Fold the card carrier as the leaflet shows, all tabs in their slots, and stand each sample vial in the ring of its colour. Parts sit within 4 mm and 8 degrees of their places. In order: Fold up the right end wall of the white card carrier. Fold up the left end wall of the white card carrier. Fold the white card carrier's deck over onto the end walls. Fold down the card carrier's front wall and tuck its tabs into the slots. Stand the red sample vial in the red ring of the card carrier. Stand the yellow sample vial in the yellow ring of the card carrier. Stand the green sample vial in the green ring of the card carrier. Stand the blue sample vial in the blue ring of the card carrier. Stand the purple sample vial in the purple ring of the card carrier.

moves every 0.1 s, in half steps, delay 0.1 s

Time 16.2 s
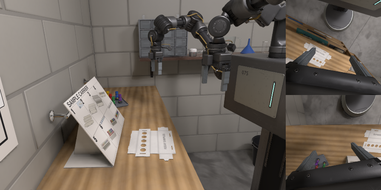C518 R518560540500600500528500404110e576485564 L566552428500600500528500404110e590472367

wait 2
R501500503500498500500
R504502508497496501500
R505504515497492503500
R510508521495488502500
R513512524495484502500e523516525
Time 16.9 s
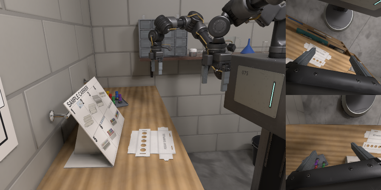C518 R518560542499600499530499405110e577487566 L566552428500600500528500404110e590472367

R514516526492482504500e529518530
R516520527490478505500e534526536
R518524528489474507500e534534540
R520530527488470509500e535542543
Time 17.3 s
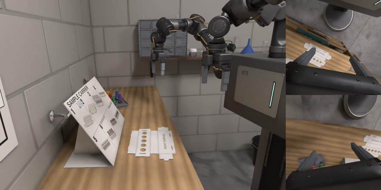C518 R521563547497600493542495410110e583491572 L566552428500600500528500404110e590472367

R519536524488464509500e535548545
R517544517486460510500e531556543
R516550510485456512500
R515556501484452515500
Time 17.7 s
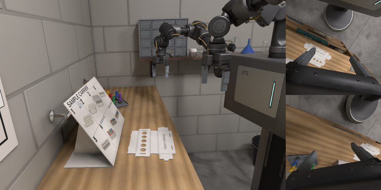C518 R525570552494598483563490423110e589500581 L566552428500600500528500404110e590472367

R512558490483446517500
R507562475482442519500e508580537
R501564462483436524500e498588533
R497562450483432528500e490590526
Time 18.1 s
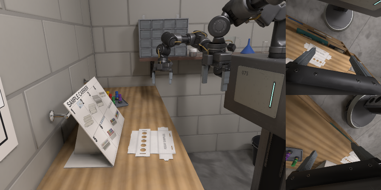C518 R527582550492594468588492453110e593515589 L566552428500600500528500404110e590472367

R493558438485428531500e480586518
R491552426484426532500e470584512
R489548413484422537500e458584504
R486538403486418539500e446574497
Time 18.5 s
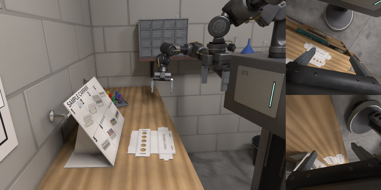C518 R526594538493588453600509500110e590533593 L566552428500600500528500404110e590472367

R487530397488416545500e438560488
R487522395489416547500
R490514394490416550500
R493506397492416550500e426528471 Le500500500
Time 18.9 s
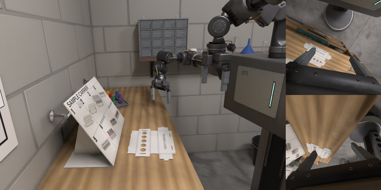C518 R523601518498582442576539552110e578546591 L566552428500600500528500404110e590472367

R494500400494416551500e425510466
R496494401496410556500e419494460
R501490404498412557500e422486458
R503490422502420552500e431480456
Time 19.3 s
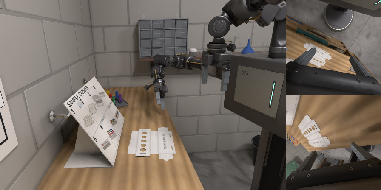C518 R522602498505580440518559579110e562550584 L566552428500600500528500404110e590472368

R506486432503422550500e437466458
R504486442504426548500e445458458
R505486453504430546500e456452458
R503486463508434543500e461446460
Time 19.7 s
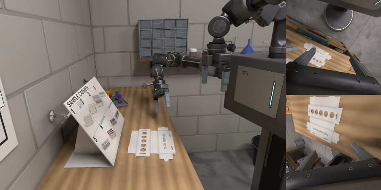C518 R523599484508583445454552572110e549544575 L566552428500600500528500404110e590472368

R502488471509438540500e467446462
R502488477510444536500e473448464
R501488485512450532500e479448469
R499488491510454529500e486448469
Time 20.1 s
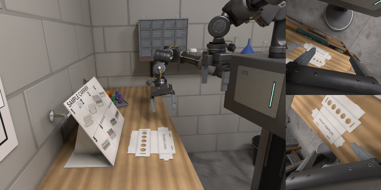C518 R524597477506588453416530545110e542533567 L566552428500600500528500404110e590472368

R500490496510458525500e491450471
R499490497511464523500e494456476
R498492499510470519500e495462479
R497492501507476515500e499468485
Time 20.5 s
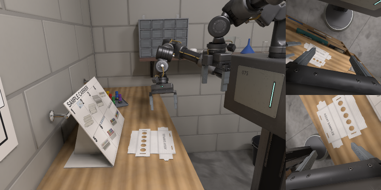C518 R523595476502592461402510519110e540523562 L566552428500600500528500404110e590472368

R497494501507482511500e499476487
R497496501505488508500
R499498502502494505500
hold
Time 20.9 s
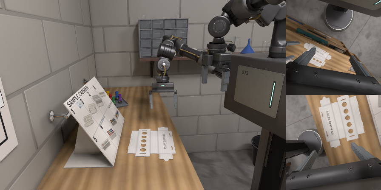C518 R523594476499594466400501506110e540518559 L566552428500600500528500404110e590472367

hold
hold
hold
R500510500513498500460 L474528501506482496460
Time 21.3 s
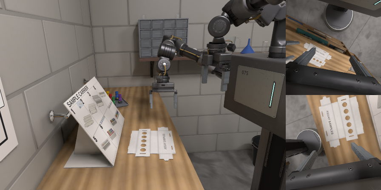C518 R523594476498594466400500505110e540518559 L566552428500600500528500404110e590472367

R500520500524498498460e470468442 L447558506512462490460
R497530497530500498460e462464424 L424582508518446485460
R494536498530500498473e463474420 L414590509521438484465
R500540500529500498500 L413594511521434484500
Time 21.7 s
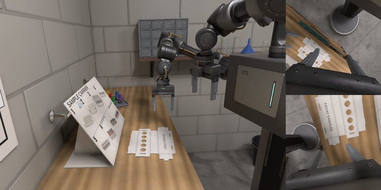C518 R522598476499598481400500504073e535514550 L555564429506599510553505415080e580481365

R503540503524500498500 L414592513523432485500
R502540501519500501500 L414590513523434485500
R500538500515500501500 L410592512521432484500
R500534500509500499500 L409592511521434484500
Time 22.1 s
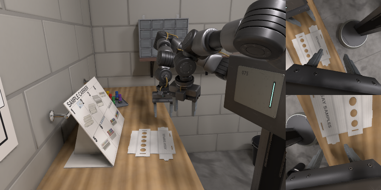C518 R523606477500600497400500504068e528513537 L538583432509596528586507449067e565501359

R500530500504500500500 L412592513520438486500
R502528501 L426598511517446489500
R500524500502500501500 L442600508514458492500
R500520500 L463590503508474496500
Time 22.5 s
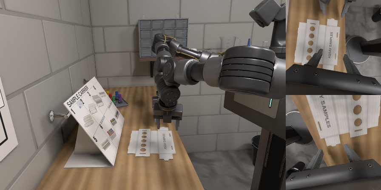C518 R523612477500600500400500504068e525516532 L522602434505591542599501487067e556523355

R500516500 L480570501504488500500
R502512501 L493542502502496501500
R502508501 L499522502
hold
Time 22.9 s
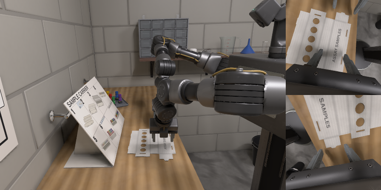C518 R523616477500600500400500504068e524519531 L518614435503589545600499495067e554535355

hold
R500500500
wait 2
R500514500 L500512500
R500528500 L498526499
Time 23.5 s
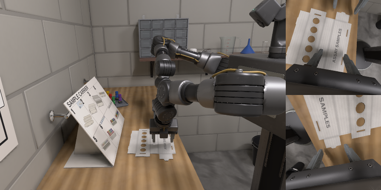C518 R523616477500600500400500504068e524519531 L518615435502589545600500495067e554536355

R500530500 L498530499
R500524500e494510493 L500524500
hold
L503504499
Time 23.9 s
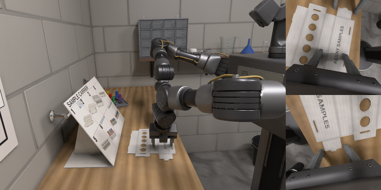C518 R522622477500600500400500504067e522523530 L518620435502589545600500495067e553539355

hold
L500504500
hold
R498502499
R498504499 L500506500
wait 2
R500504500500500500480
hold
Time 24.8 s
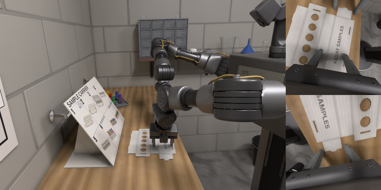C518 R523622477500600500400500504068e522523530 L518620435502589545600500495066e553539355

hold
hold
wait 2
R498500499500500500492
R498494499
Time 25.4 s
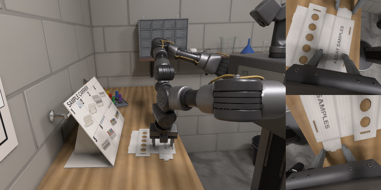C518 R523622477500600500400500504053e522523530 L518620435502589545600500495067e553539355

R499486497
R500478496
R500476489
R500474483
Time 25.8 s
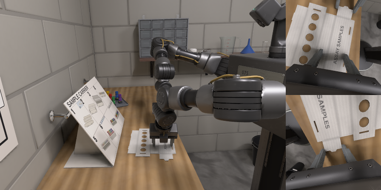C518 R523619476500600501400500504053e523521530 L518620435502589545600500495067e553539355

R499474474
R497476467
R497482463
R496492458
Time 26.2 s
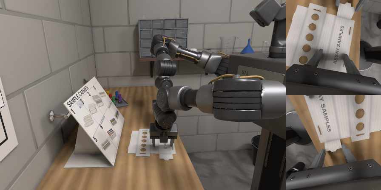C518 R523615473500600501400500504053e523518526 L518620435502589545600500495067e553539355

R496504458
R497514461
R498524465
R498534471
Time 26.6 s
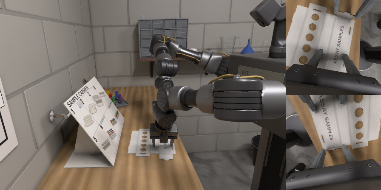C518 R522614464500600500400500504053e521517519 L518620435502589545600500495067e553539355

R499538480
R500538489
R500530496e491510460 L499500502
R500520500 L501490503
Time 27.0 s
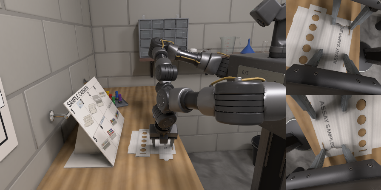C518 R522619460498600495400498504053e519522517 L518620434503588548600499496066e553541353

L501484492489500502500
L501486473482500502500
L502496454471500502500
L503498439463500501500
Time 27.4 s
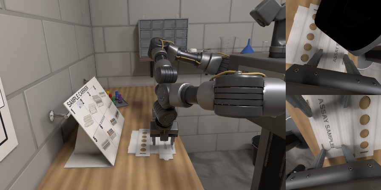C518 R522621460500600500400500504053e519522513 L518618432502591542600500495067e553536355

L503496433461500503500
L504496431461500501500
L504498436463500501500
L502502443468500501500
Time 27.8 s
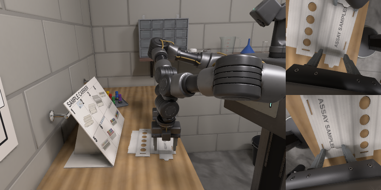C518 R522621460500600500400500504053e519522513 L519617420500598518600501495067e554527360

R499504502483500500500 L502508460477500500500
R499492502451500501500 L500518477485500499500
R500482506423500501500 L501522492
R501478513409500503500 L499522502
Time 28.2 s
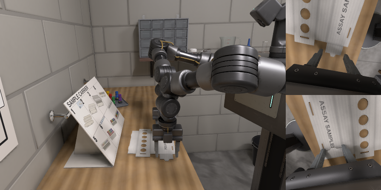C518 R522620459500599487400500504053e520524524 L520619411500600501600500495067e554524365

R501482513427502503500 L501516503
R501490509459502502500
hold
hold
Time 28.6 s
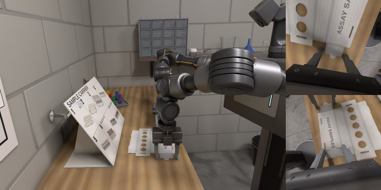C518 R522617462498582443400500504053e533540559 L520622411500600500600500495067e553526366

hold
hold
hold
R498500499500500500519 L499504497500500500481
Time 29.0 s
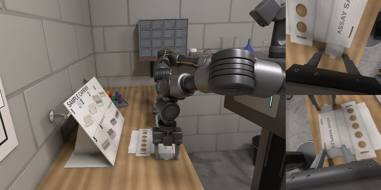C518 R522616461498582443400500504053e534540560 L520622411500600500600500495067e553526366

hold
hold
L500504500
hold
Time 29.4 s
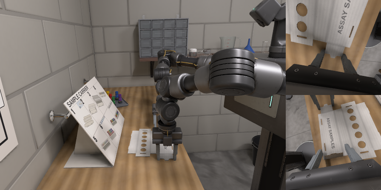C518 R522616461498582442400500504072e534540560 L520622411500600500600500495053e553526366

hold
R498502489506500500500e484486475 L502504501500500500492
R491506471515500499500e462474441
R487510459520500499500e451470418
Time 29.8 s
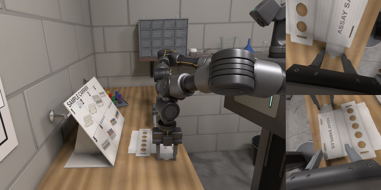C518 R522617461498582444400500504072e533540558 L520622411500600500600500495053e553526366

R487510459520500499500
R491512471515500501500
R497516486
R499518497
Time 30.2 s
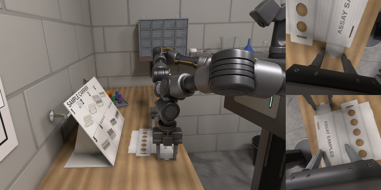C518 R520619454498589454400500504072e525535543 L520622411500600500600500495053e553526366

hold
hold
L500496500
L502490501
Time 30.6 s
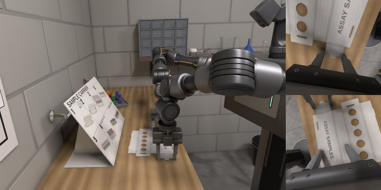C518 R520620453498589454400500504072e524536542 L520622411500600500600500495053e553526366

L502482505
L502476507
L501472515
L501472522
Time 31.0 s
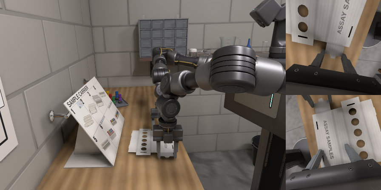C518 R520620453498589455400500503072e524535542 L520618411500600499600500496053e554524366

L501474532
L501478537
R498508499500502500500 L502486541
L501494543
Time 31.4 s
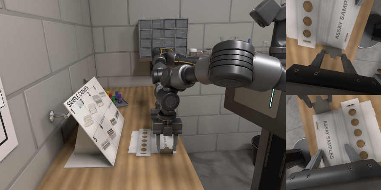C518 R520620453498589455400500504072e524536542 L520614417500600499600500496053e554522370

L501506543
L502514541
L501524537
L502532530
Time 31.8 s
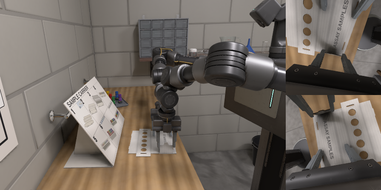C518 R520620453498589454400500504072e524536542 L521615424500600501600500496053e554523376

L501536522
R498506499 L501534513
R500496500 L502524507
R497486501 L500514504
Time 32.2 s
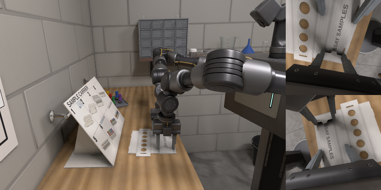C518 R519620453498588452400500505072e525537544 L521621427499600502600501496053e553527377

R483484500
R464486500
R447492504503500499500
R437490509504500500500
